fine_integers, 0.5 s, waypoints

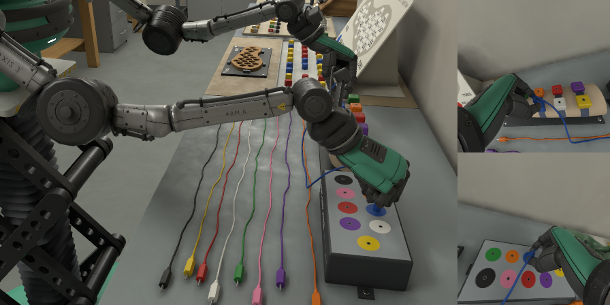R 720 -185 85, 13 25 -96, 95 -31 4, 1, tips 16 36 124, 17 58 126, 7 45 63, -10 43 56, -22 42 51. L 676 156 130, 11 -26 -96, -95 -31 -2, 0, tips 18 -37 124, 16 -59 126, 7 -45 62, -10 -43 56, -22 -41 51. Base. Camera 555 -814 508, -12 86 -49, 99 14 1
71964,-18534,8546,-24136,-17556,-3855,87,1577,3592,12426,1684,5827,12571,679,4531,6293,-992,4308,5568,-2195,4190,5059,67643,15584,12993,24076,-17441,3666,42,1775,-3682,12393,1577,-5911,12569,677,-4535,6217,-988,-4301,5558,-2168,-4137,5097,0,0,0

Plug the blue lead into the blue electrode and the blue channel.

71952,-18529,8394,-24131,-17552,-3824,1092,1518,2859,12410,1498,6532,12563,680,4631,6693,-992,4208,5768,-2195,4090,5159,67637,15638,12840,24077,-17418,3615,910,1564,-2932,12422,1509,-6472,12493,677,-4235,6617,-987,-4201,5758,-2068,-3937,5397,12,13,2
